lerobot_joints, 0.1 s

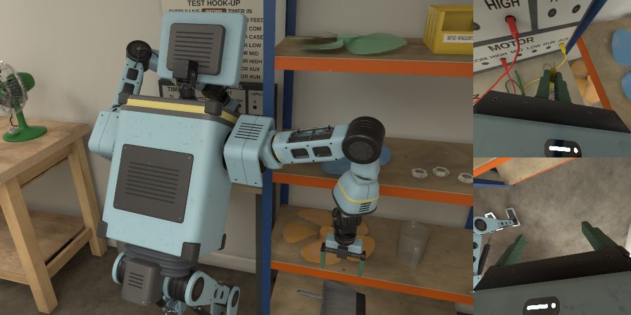R joints 50 115 -97 125 -126 19 -146, 103 -545 714, 0 -1 -100, 0 -100 1, 110. L joints 164 14 -122 113 80 -44 82, 527 -15 1049, 60 -28 -75, -42 -91 0, 11. Torso joints 380. Base. Camera -915 -597 1611, 83 34 -44, 37 -93 -3
{"right_j1.pos": 49.8, "right_j2.pos": 115.5, "right_j3.pos": -96.6, "right_j4.pos": 125.1, "right_j5.pos": -125.8, "right_j6.pos": 18.7, "right_j7.pos": -146.1, "right_grip.pos": 100, "left_j1.pos": 164.3, "left_j2.pos": 13.9, "left_j3.pos": -121.8, "left_j4.pos": 112.9, "left_j5.pos": 80.2, "left_j6.pos": -43.9, "left_j7.pos": 82.2, "left_grip.pos": 10, "t1.pos": 380.4, "forward.pos": 0.0, "left.pos": 0.0, "turn_left.pos": 0.0}

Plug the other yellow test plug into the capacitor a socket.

{"right_j1.pos": 49.9, "right_j2.pos": 115.4, "right_j3.pos": -96.7, "right_j4.pos": 125.1, "right_j5.pos": -126.0, "right_j6.pos": 18.7, "right_j7.pos": -145.9, "right_grip.pos": 100, "left_j1.pos": 157.5, "left_j2.pos": 3.7, "left_j3.pos": -112.6, "left_j4.pos": 99.1, "left_j5.pos": 81.9, "left_j6.pos": -65.6, "left_j7.pos": 95.2, "left_grip.pos": 0, "t1.pos": 380.7, "forward.pos": 0.0, "left.pos": -0.1, "turn_left.pos": 0.0}
